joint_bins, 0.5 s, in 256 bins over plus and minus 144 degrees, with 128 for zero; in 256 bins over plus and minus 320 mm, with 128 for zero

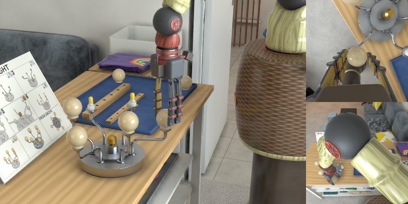R joints -34 15 41 96 0 27 -9, 440 282 1022, 0 0 -100, 69 -72 0, 55. Torso joints 411. Base. Camera 436 1673 1602, 3 -93 -36, -100 -3 0

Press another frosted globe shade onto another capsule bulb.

128 128 128 128 128 128 128 86 128 128 128 128
